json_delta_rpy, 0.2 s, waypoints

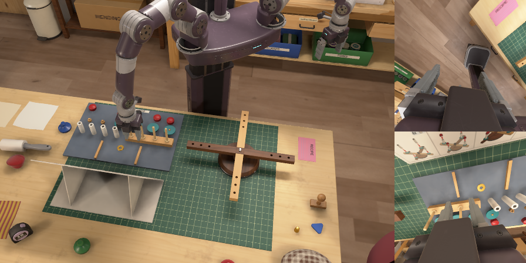R 215 -531 126, 0 1 -100, -57 -82 -1, 41. L 285 344 313, 0 0 -100, 0 -100 0, 94. Base. Camera 1168 -665 1311, -57 25 -78, 42 91 -1

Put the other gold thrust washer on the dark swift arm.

{"right": {"position": {"x": -27.3, "y": -33.4, "z": -5.0}, "rotation": {"roll": -0.5, "pitch": 0.4, "yaw": 0.0}, "grip": 0.46}, "left": {"position": {"x": -0.2, "y": -0.2, "z": 0.1}}, "base": {"forward": 0.2, "left": 0.2, "turn_left": 0.0}}
